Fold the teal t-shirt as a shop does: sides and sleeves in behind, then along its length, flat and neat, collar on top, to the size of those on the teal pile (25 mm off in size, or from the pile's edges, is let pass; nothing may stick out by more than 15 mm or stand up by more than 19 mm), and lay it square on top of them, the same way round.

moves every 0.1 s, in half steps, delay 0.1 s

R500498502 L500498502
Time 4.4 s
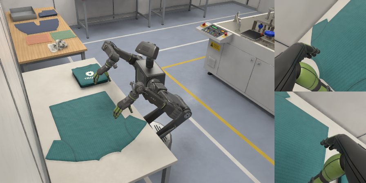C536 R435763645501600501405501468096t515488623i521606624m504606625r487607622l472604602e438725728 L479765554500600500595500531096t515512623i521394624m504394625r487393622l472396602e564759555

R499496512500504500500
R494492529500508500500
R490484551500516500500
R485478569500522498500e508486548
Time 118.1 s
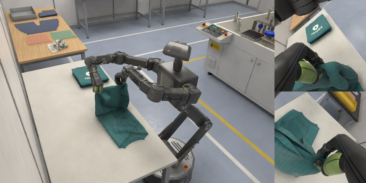C536 R436753598495600508552509415000t517540624i521557626m506553626r487547621l472549610e467722668 L475753622495600509552510415000t516457622i521443627m503446625r487453622l472451609e531708533

R527526456506500504500 L525526458506500504500
R525530460506500504500 L523530460506500504500
R525534462506500504500 L523534462506500502500
R523536464504500502500 L523536462504500502500e527524460
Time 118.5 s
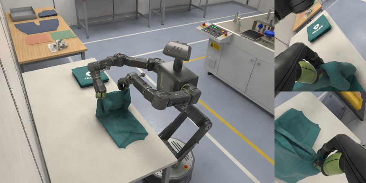C536 R441759588493599513552515416000t517540624i521557626m506553626r487547621l472549610e467723663 L481758613493599514552516416000t516457622i521444627m503446625r487453622l472451609e537714522

R522536466504500502500 L523538464504500504500e527526462
R524536466504500504500 L523538464504500504500e529532460
R523536464506500504500 L521540464506500502500e529534462
R521538464506500504500 L521540464506500502500e529532466
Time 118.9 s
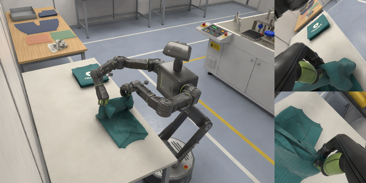C536 R446767581491598517552519417000t517540624i521557626m506553626r487547621l472549610e467726657 L485767605491598518551520417000t516457622i521444627m503446625r487453622l472451609e543720513

R521536464504500504500 L521538464504500504500
R523536464504500504500 L523536464504500504500
R525536464506500504500 L523536464506500504500
R525532464506500504500 L523534462506500504500
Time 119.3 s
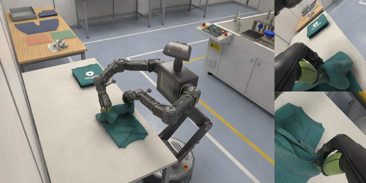C536 R451776573488597521551524418000t517539624i521557626m506553626r487547621l472549610e468728650 L490776597488597522551525418000t516457622i521444627m503446625r487453622l472451609e551727506

R525532462506500504500 L523534462506500504500
R523534462506500504500 L525534462506502502500
R523534462506500504500 L525534462506500502500
R523532462504500504500 L523534464506500504500
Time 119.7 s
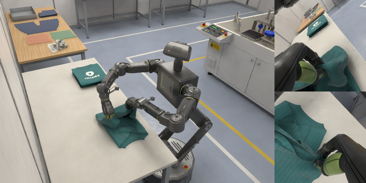C536 R456784565486595526551530419000t517539624i521556626m506553626r487547621l472549610e471731641 L495784589486595527550530419000t516457622i521444627m503446625r487453622l472451609e561735499

R525532464506500504500 L523534464506500504500
R525532464506500504500 L525534462506500504500
R523532462506500506500 L525532462506502504500
R523532462506500506500 L523532464508502503500
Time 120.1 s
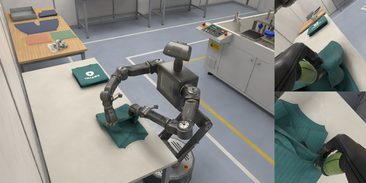C536 R461791556484594531550535421000t517539624i521556626m506553626r487547621l472549610e475734631 L500791580483594531550535421000t516457622i521443627m503446625r487453622l472451609e573744495

R525532464506500504500 L523532464506500504500e552530492
R525532464504500502500 L523532464504500502500e546522495
R523532464504500502500 L523530464504500502500e548524496
R521530464504500504500 L523530464504500502500e546522499
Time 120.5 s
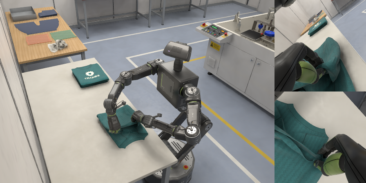C536 R466799547481592535549540422000t517539624i521556626m506553626r487547621l472549610e483738619 L505799572481592536549540422000t516457622i521443627m503446625r487453622l472451609e584751493

R520522470504500504500 L520522470504502502500
R516516479 L514514479504502504500
R507506491 L507508491502500502500
R502500502500500502500
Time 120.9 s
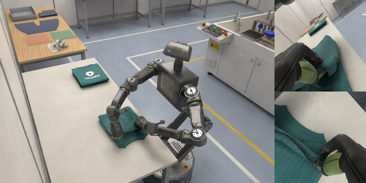C536 R470804540480590538548543424000t517539624i521556626m506553626r487547621l472549610e493742608 L509804565480590539547544424000t516457622i521443627m503446625r487453622l472451609e593755493

hold
R502496504500500500500
hold
R504498504
